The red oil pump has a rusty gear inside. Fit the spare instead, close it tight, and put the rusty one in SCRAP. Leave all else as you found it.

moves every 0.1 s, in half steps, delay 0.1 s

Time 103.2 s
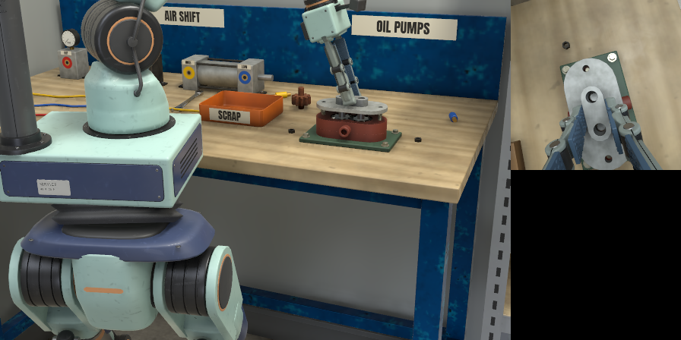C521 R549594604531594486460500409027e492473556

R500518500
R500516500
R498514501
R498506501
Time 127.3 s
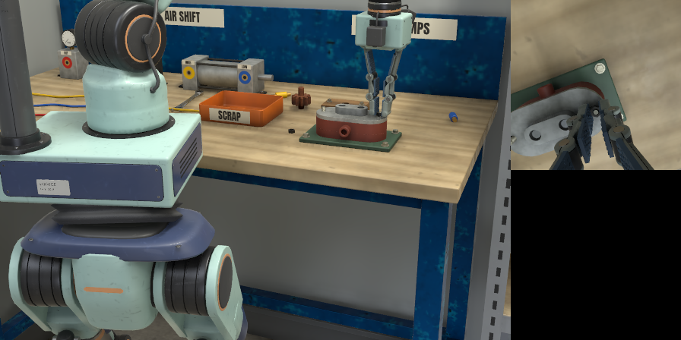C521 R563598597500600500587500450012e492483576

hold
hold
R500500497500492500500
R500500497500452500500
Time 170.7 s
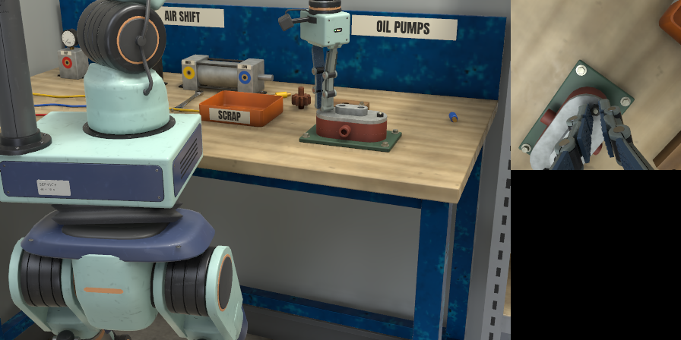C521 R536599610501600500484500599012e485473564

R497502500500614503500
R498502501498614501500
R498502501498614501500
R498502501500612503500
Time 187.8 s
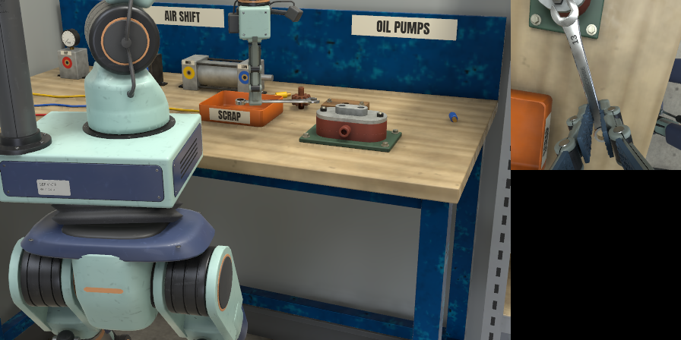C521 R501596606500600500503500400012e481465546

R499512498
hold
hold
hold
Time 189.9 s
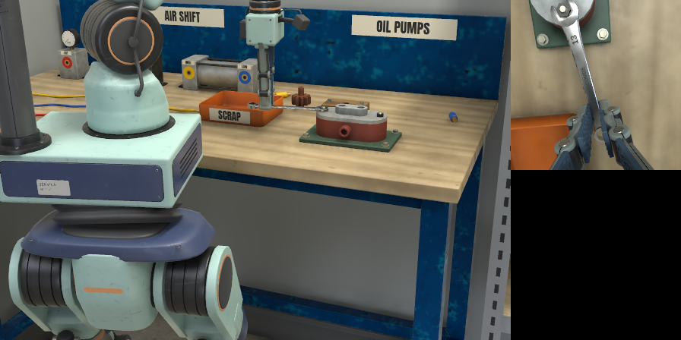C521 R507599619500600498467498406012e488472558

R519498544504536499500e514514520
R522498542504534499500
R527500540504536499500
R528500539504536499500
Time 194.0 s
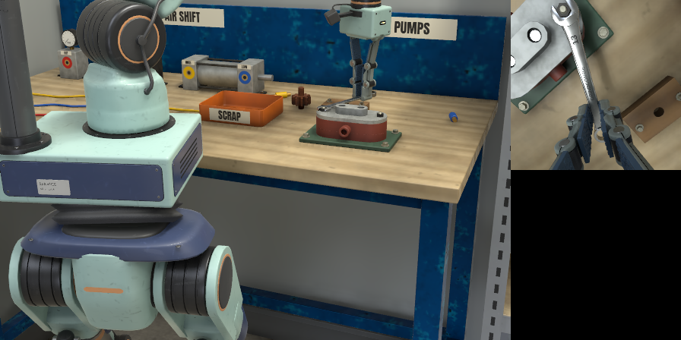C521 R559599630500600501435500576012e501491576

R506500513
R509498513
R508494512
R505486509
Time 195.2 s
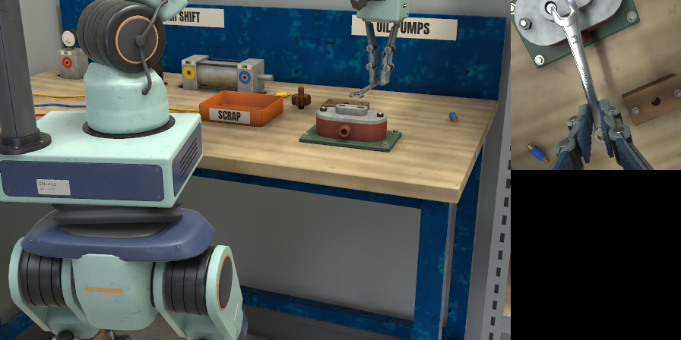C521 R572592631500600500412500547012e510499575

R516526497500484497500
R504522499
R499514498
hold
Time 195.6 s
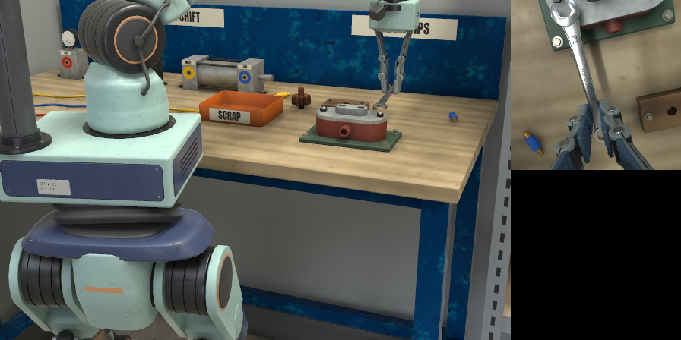C521 R574597630500600500407500537012e511501575

hold
R500506497
R499510493
R500508487
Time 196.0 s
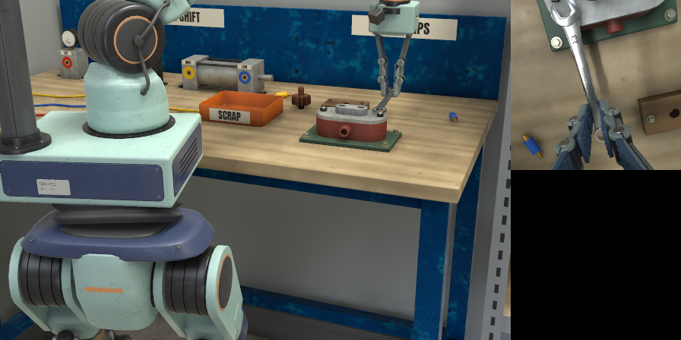C521 R574599629500600500407500537012e511501575

R500502482e504492483
R499500480
R499500483
hold
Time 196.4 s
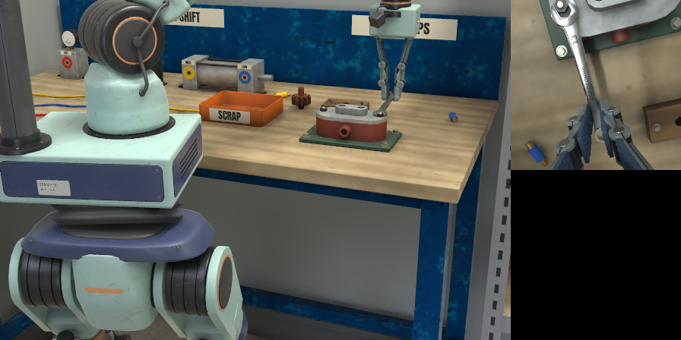C521 R574599626500600500407500537012e512499572

hold
R500500500
hold
R502500499500502500500
R515500493500514500500
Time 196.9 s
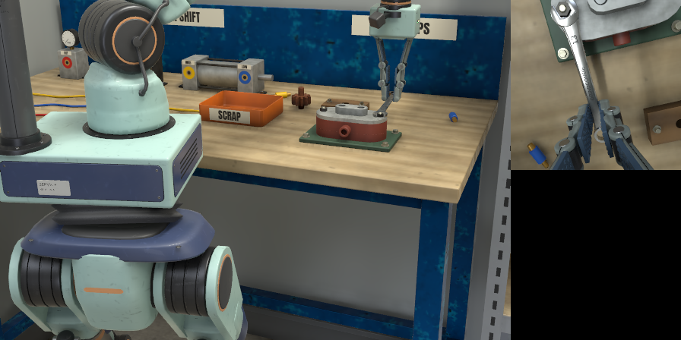C521 R574599626500600500407500537012e512499572

R530500485500526500500
R536500480500532500500
R539500478499536498500
R536498475500536497500
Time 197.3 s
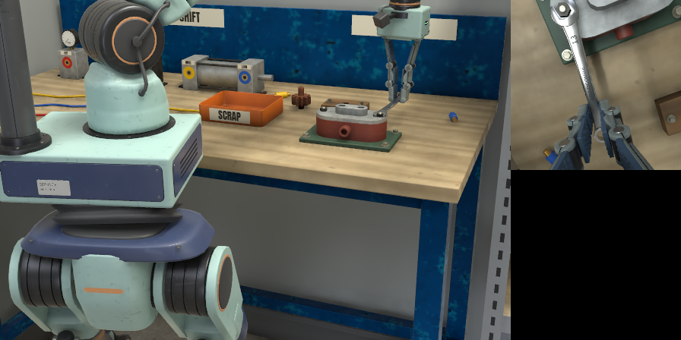C521 R580599622499600500418499558012e515503572

R536498472500536497500
R534498469500536497500
R533500464499538498500
R531500463499538498500
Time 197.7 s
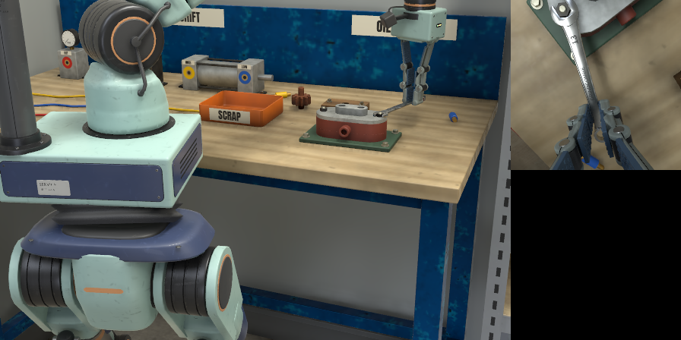C521 R586599618499600501434499575012e516504571

R529500460499538498500
R526500457497538497500
R522500455497538497500
R521500453499538498500
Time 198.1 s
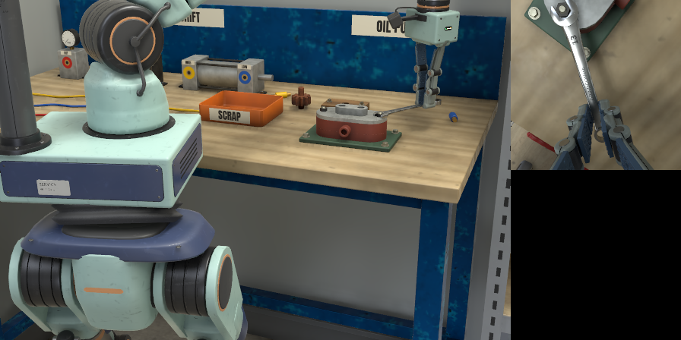C521 R591599610499600501461499592012e517504568

R517500452497538500500
R513500450496538498500
R511500448497538500500
R507500447497538500500
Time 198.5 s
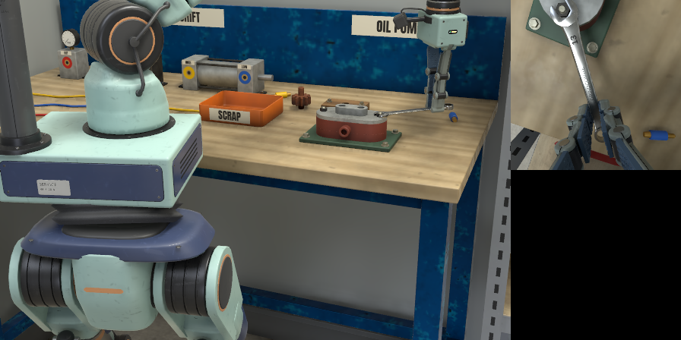C521 R593599603500600502484498599012e517502566

R503500445496540501500
R499500446496540501500
R496500446496538501500
R490500445496540501500
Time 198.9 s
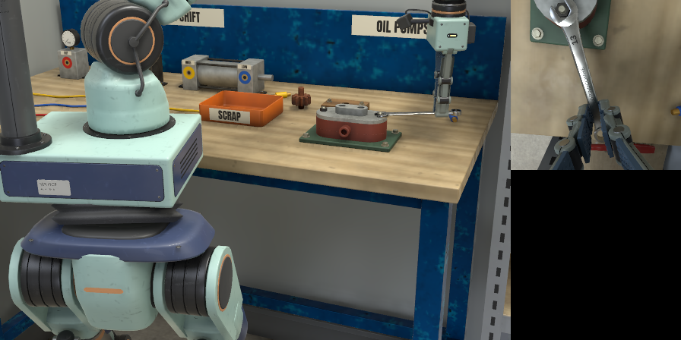C521 R593599594501600502514498599012e516498563

R487500445496540501500
R483500446494540502500
R479500447495540504500
R474500448495540504500
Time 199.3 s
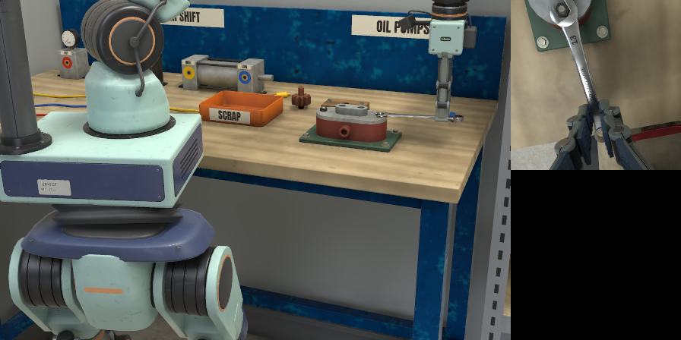C521 R591599585502600502541497591012e513493561

R470500449495540504500
R467500452495540504500
R464500455497540505500
R461500457497540505500
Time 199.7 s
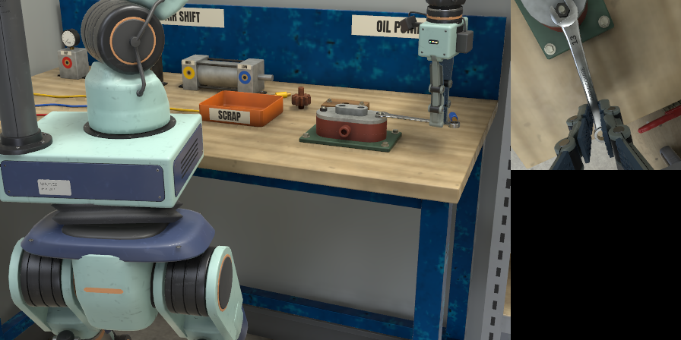C521 R586599578502600502565497576012e508488560

R458500460497540505500
R452500462497540505500
R450500466498540507500
R447500469497540508500
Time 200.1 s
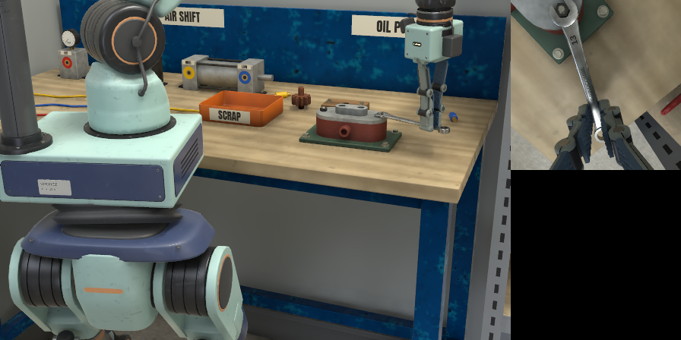C521 R581599573503600501581496558012e503483560

R445500473497540508500e479480497
R441500477499540508500
R441500480499540508500
R446500486499534508500
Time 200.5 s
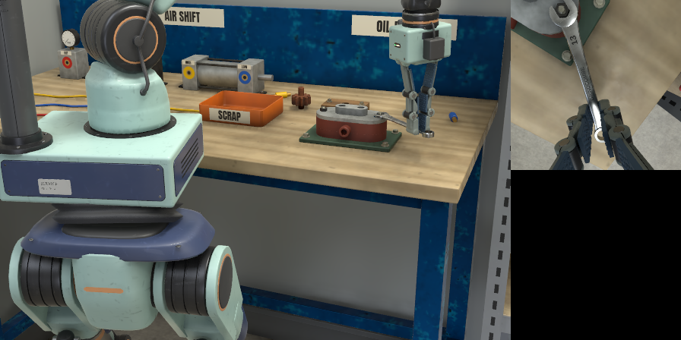C521 R574599569504600501594496534012e498478560

R454500492499524508500
R464500494501514510500
R471500496501508510500
hold
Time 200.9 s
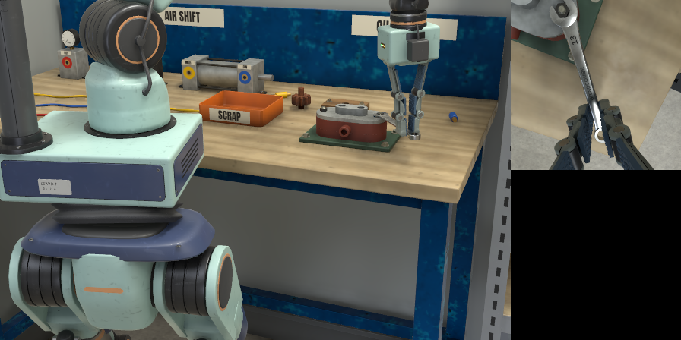C521 R570599568504600500597496522012e496477560

hold
R483500499499502508500
R493502501499498508500
R501502502501496507500
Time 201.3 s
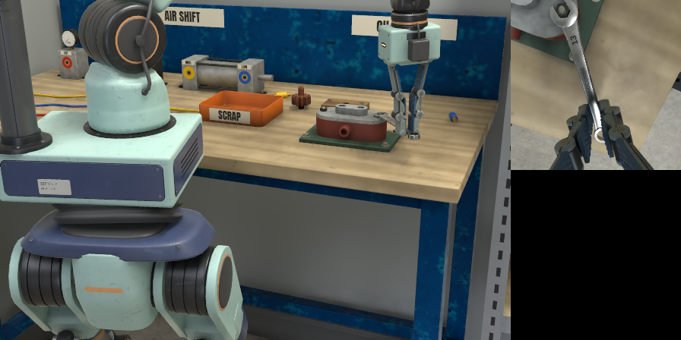C521 R570599568501600500597499523012e497478560

R508502503501496504500
R511500501498496501500
R510498497
R509500489
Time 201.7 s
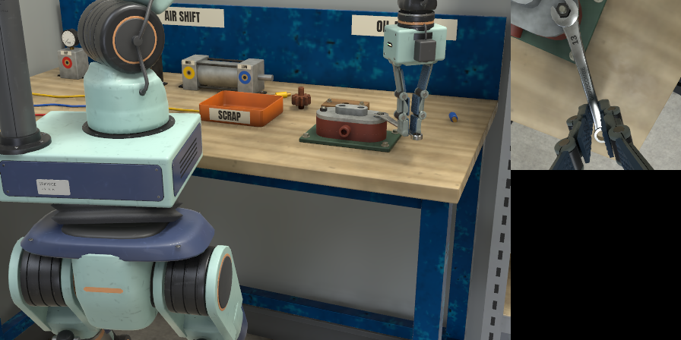C521 R572599567499600500597501526012e500480560

R510498487
R511492488
R508486491
R506478495502502499500
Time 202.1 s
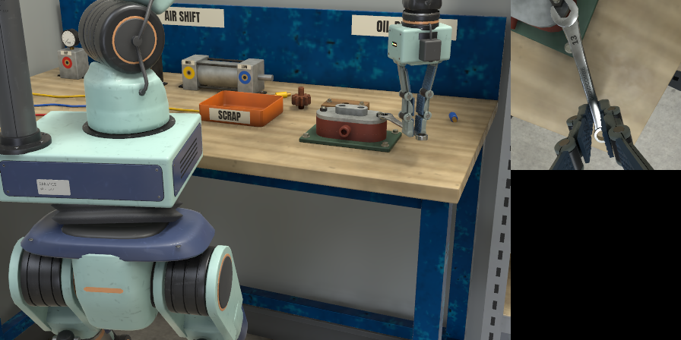C521 R573598565500600499597500525012e500480559

R500472500502498499500
R488470513500488500500
R472476529498478501500
R459484548500470500500
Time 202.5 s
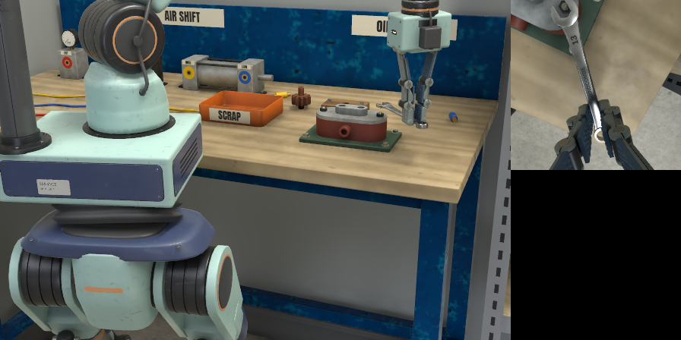C521 R571592568500600500594500533012e496477559

R448494563500464500500
R438498572500458500500
R433498575501454502500
R431500580501452502500
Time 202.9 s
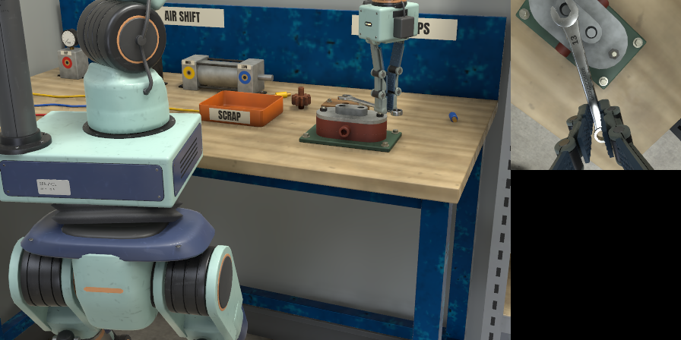C521 R558591583501600500580500561012e488473561

R430500581501452502500
R431500580501454502500
R431498580501454502500
R433500578500452500500
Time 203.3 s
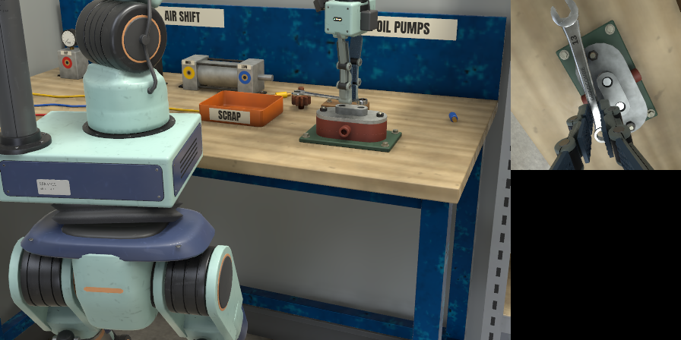C521 R541591603500600500548500588012e482471563

R431500580500452500500
R430500578501454502500
R431498577501454502500
R433498578501452502500
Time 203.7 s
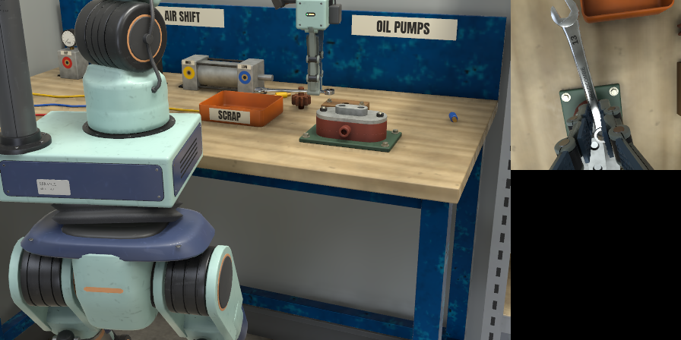C521 R526591621500600500514500599012e477471568

R431500580501452502500
R430502581500452500500
R431500580500454500500
R430500578501454502500e495516528
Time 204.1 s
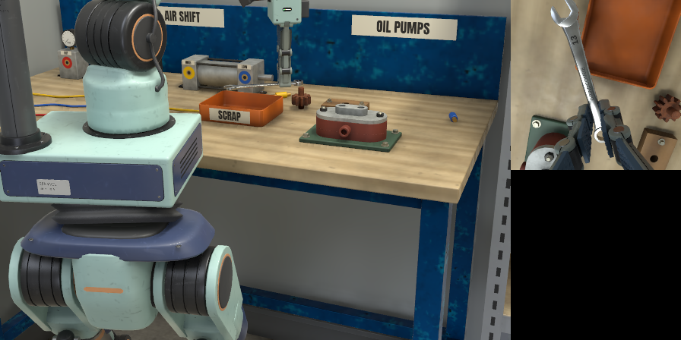C521 R513591637500600499482501598012e474473575

R431500577503454500500e498518528
R431498580503452500500
R431498580501452502500
R430500578501454502500
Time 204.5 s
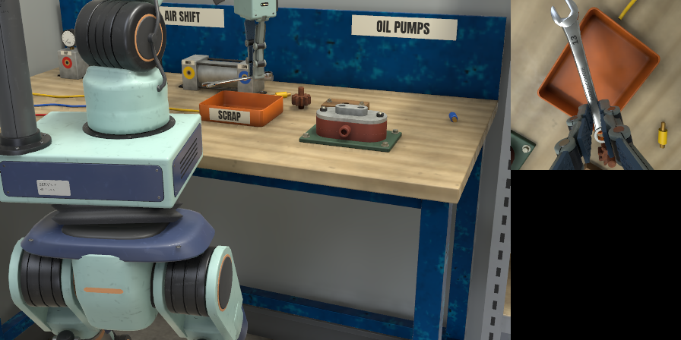C521 R498591654500600500448500585012e473478582

R433500578503454500500
R431500580502452499500
R431500580500452500500
R433500578501454502500
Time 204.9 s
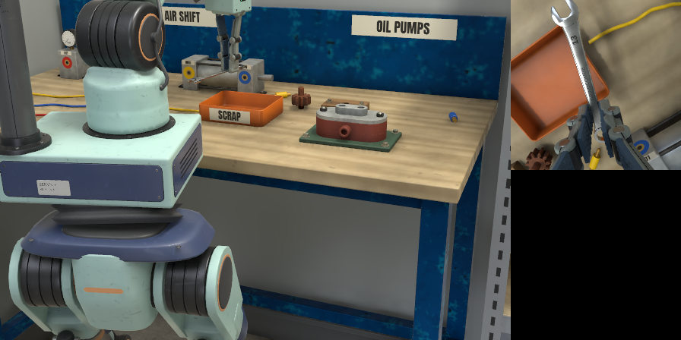C521 R481591674500600499418500557012e470486593

R431500577501454502500
R430502578503452500500
R434510577503452500500
R448534560503456500500
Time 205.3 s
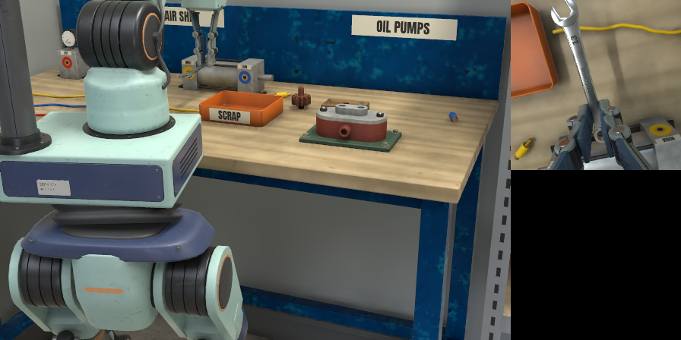C521 R468592689500600500404500528012e465499605

R467558539503464500500
R484566519501478502500
R497564505
R501554502
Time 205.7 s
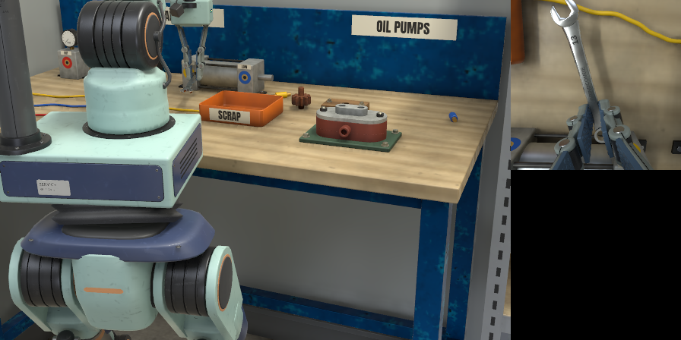C521 R464607695499600500401499510012e464510611

R502540499502500499500
R500522497
R500508500
hold
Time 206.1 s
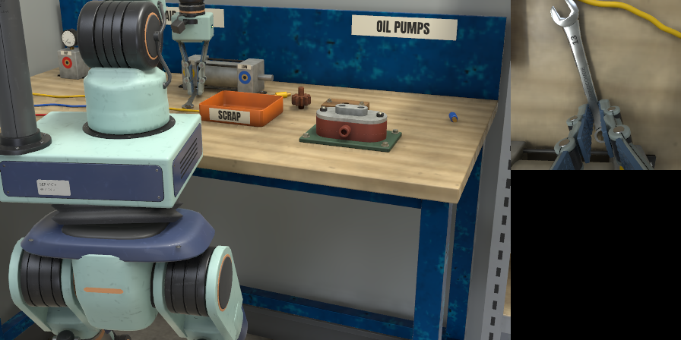C521 R464612695500600501401500510012e464512612

hold
R499506498
R499514498
R500512500
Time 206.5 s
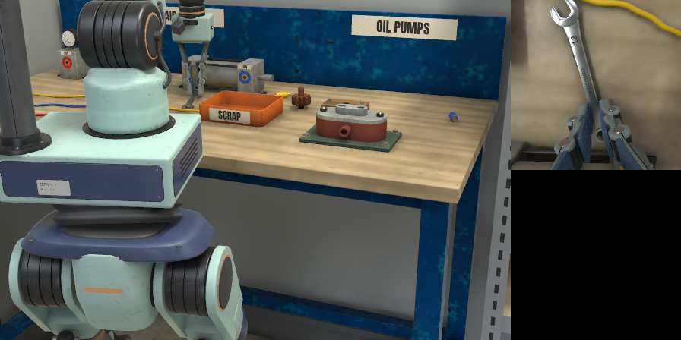C521 R464613695500600500401500510012e464512612

hold
hold
R500502500502500499516
hold
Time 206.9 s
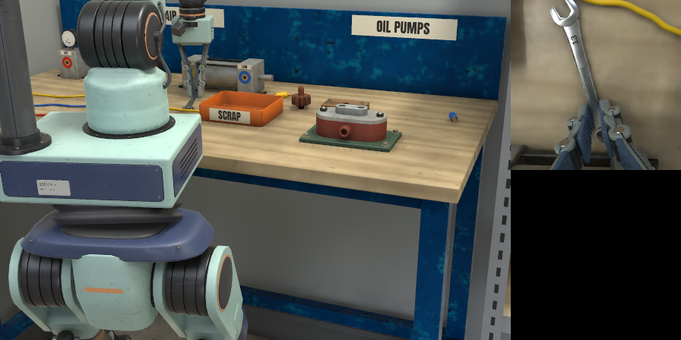C521 R464613695500600500401500510012e464513613

hold
R503502500
hold
hold
R501490502500500500497
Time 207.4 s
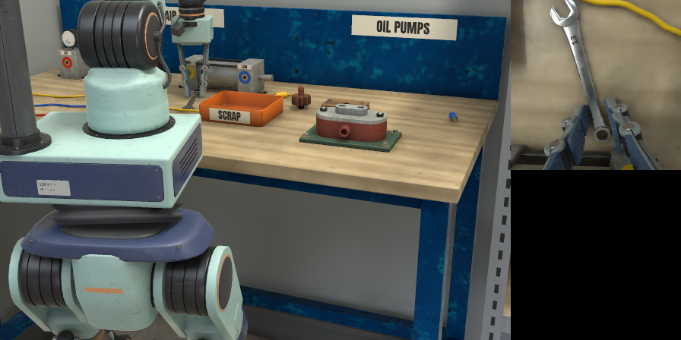C521 R463613695500600500401500510027e464513612

R501474502
R500458500502502499500
R502448499504506499500
R506436498506510498500
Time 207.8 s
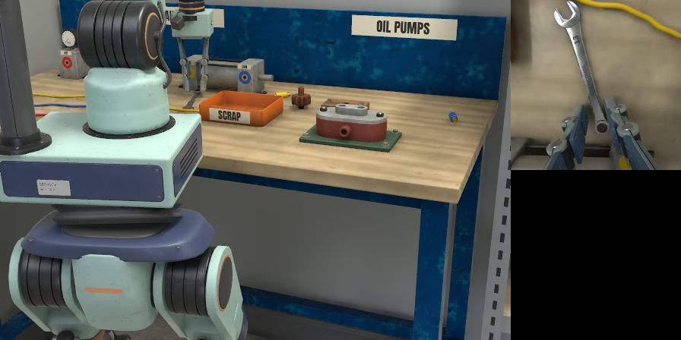C521 R464607695501600501401501512025e463508610

R518426493509512495500
R545442475510514494500e518434456
R574466461510514494500
R590486455510514497500
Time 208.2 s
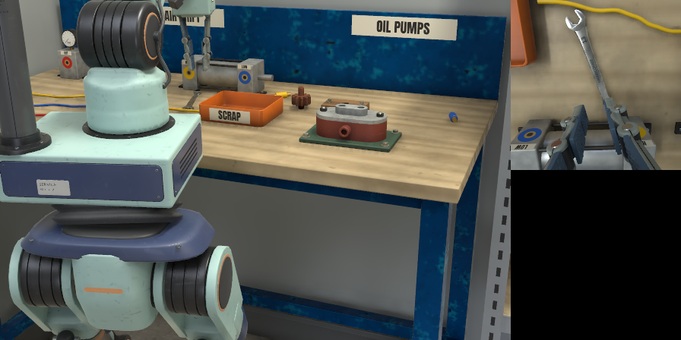C521 R471594691505600508402503521025e466494601

R590496452510516497500
R593500449512516495500
R592498451512516495500
R595498451512516495500
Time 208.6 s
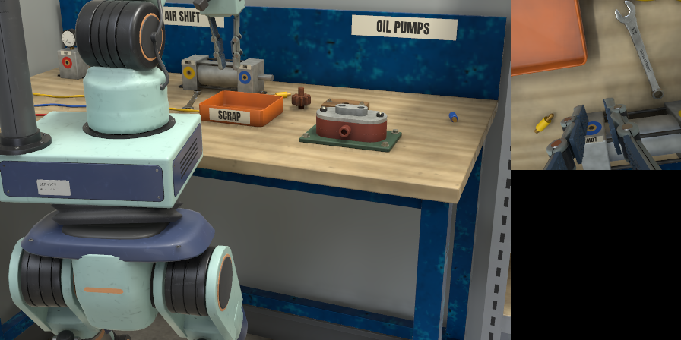C521 R494592678510598517406504535025e473484590

R590500452512514495500
R589500453513514497500
R586500456512514498500
R576500459509512498500
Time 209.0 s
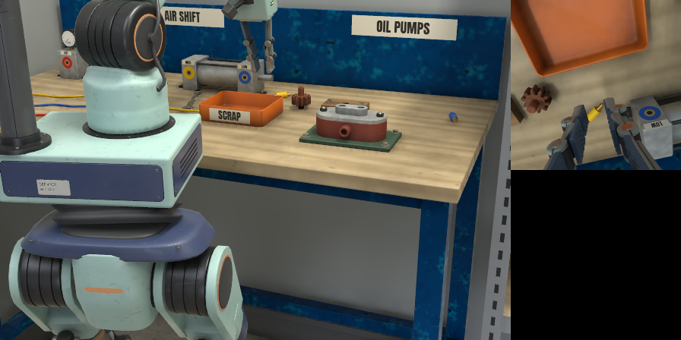C521 R513592668515596526411502545025e478479580

R565500465509510498500
R555500472509510498500
R543504476506508498500
R527512485
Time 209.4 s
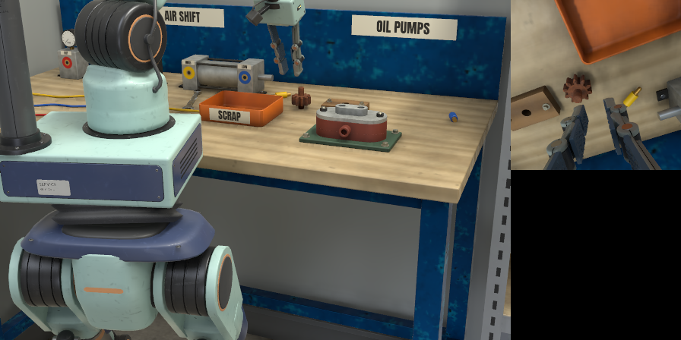C521 R525593661518594530414500551025e481477576

R515514493502502499500
R506512498
hold
hold
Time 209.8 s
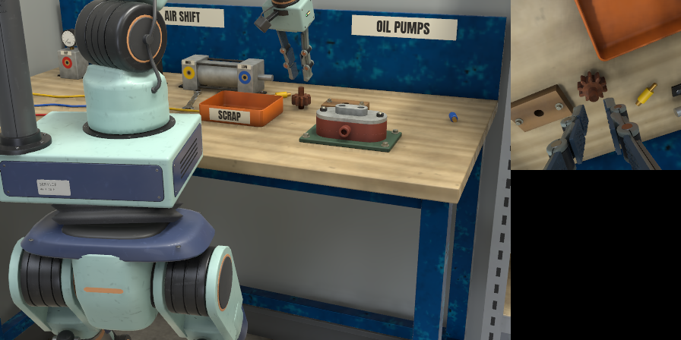C521 R527595660519593531414500552025e482478576

hold
R502514499
R502526499
R500534500
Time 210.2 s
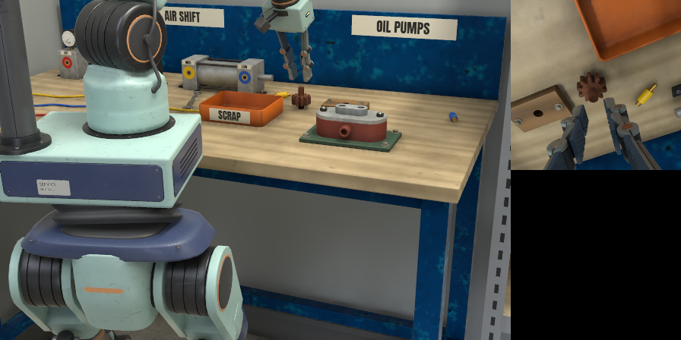C521 R527598660519593530414500552025e483479577

R500530500
R499524498
R500516500
R500508500
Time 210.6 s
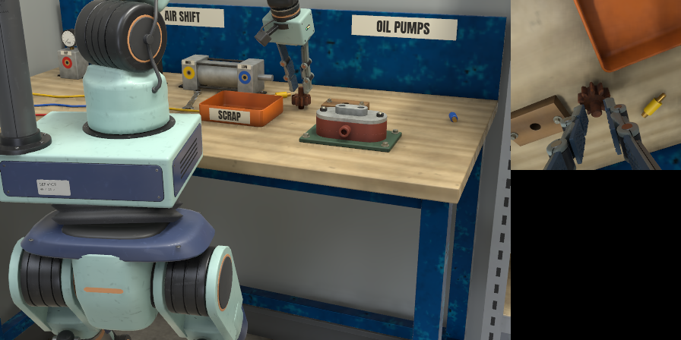C521 R527603660519593531414500552025e484481579

hold
hold
R500500500500500500475
hold
hold
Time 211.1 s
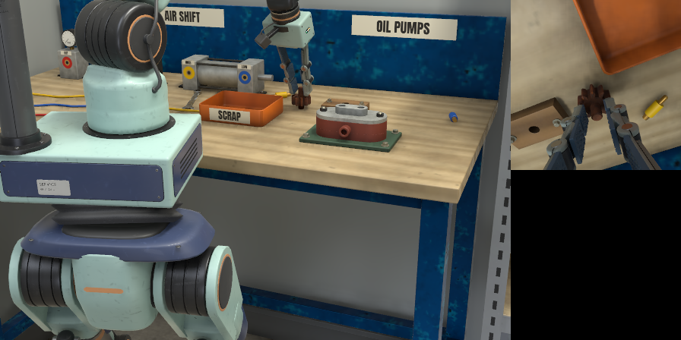C521 R527604660519593531414500552016e484481579

hold
hold
hold
hold
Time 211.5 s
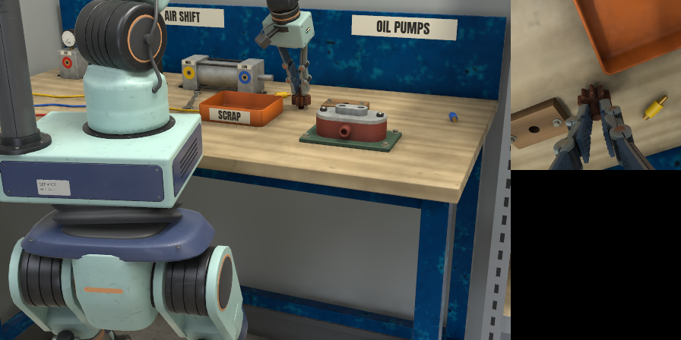C521 R527604660519593531414500552013e484481579

hold
R500492500
R500482500
R500470500
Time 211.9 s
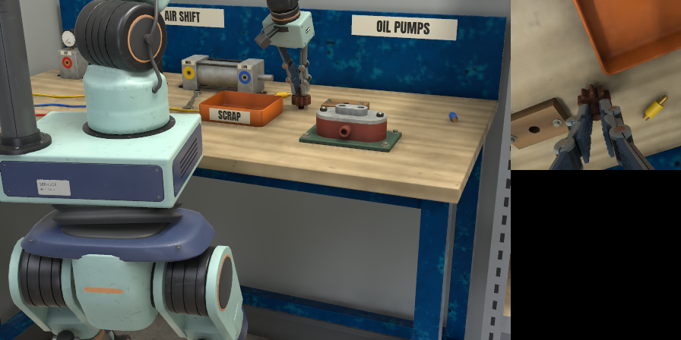C521 R527603660519593530414500552013e484480579

R500464500
R500454500
R497446500500498500500
R486434496500494500500
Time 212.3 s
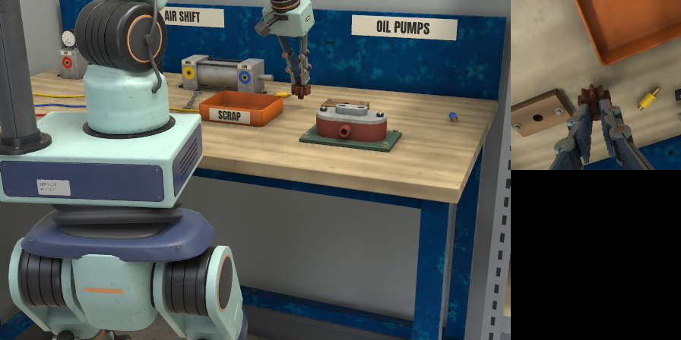C521 R527594660519593531414500552013e482477575

R468432488500492500500
R441450477500490500500
R420474468500488500500
R411490466500488500500
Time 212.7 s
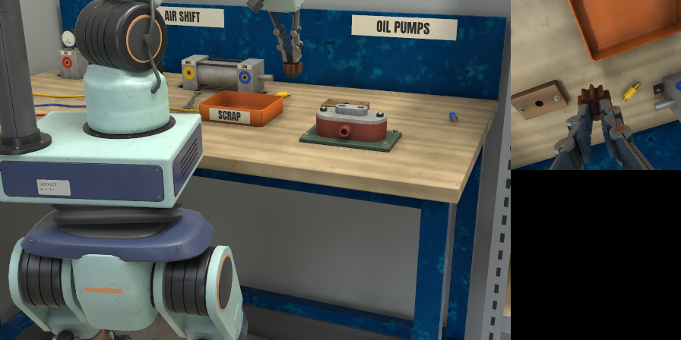C521 R515582656516593532410500545013e474469566

R413496466500490500500
R422500470498490501500
R431502475498490501500
R443508480498492501500
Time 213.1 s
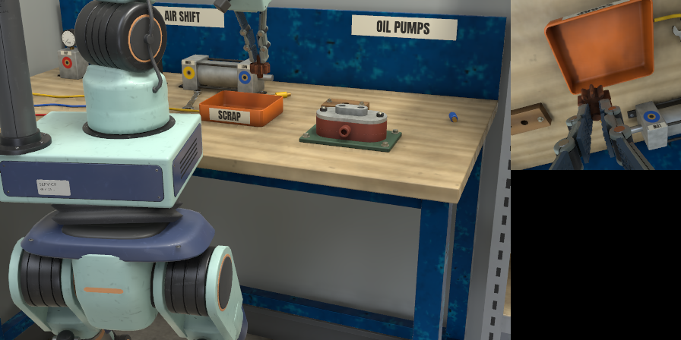C521 R499582650514593533408500538013e466464559

R456516482500494500500
R477522491500496500500
R493524495498496501500
R500516500
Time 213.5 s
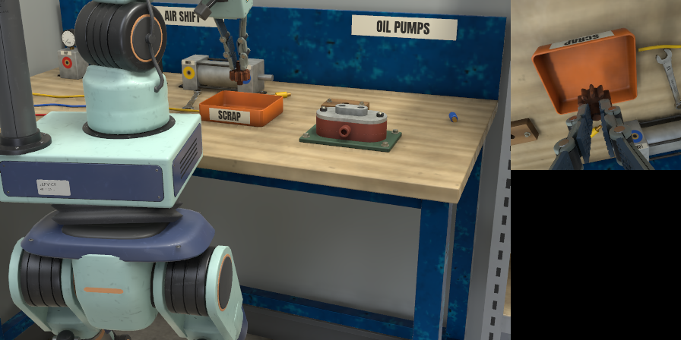C521 R491587647512593533406500534013e465464560

hold
hold
R504512502e512504508
R507530505502502499500e517510520
